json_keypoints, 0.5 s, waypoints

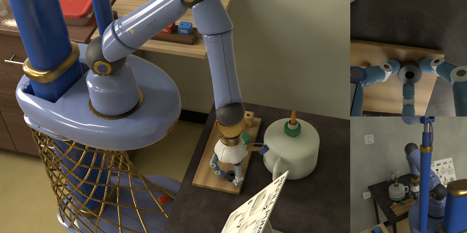R 427 24 29, 1 -1 -100, -14 -99 1, 32, tips 0 -23 146, 22 13 146, -21 12 146. Base. Camera 932 -885 1328, -42 56 -71, 85 53 -9
{"arm": {"points": [426.2, 25.2, 148.7, 430.7, 50.3, 28.6, 423.3, -1.4, 28.9], "thumb": [0.0, -22.8, 146.4], "index": [22.4, 12.6, 146.1], "middle": [-20.7, 12.0, 146.5]}, "base": [0.0, 0.0, 0.000]}

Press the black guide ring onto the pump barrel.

{"arm": {"points": [426.0, 25.1, 156.6, 429.5, 40.1, 36.6, 425.0, 8.9, 36.7], "thumb": [0.0, 1.7, 134.6], "index": [-6.5, -4.5, 128.3], "middle": [8.6, -5.5, 127.6]}}
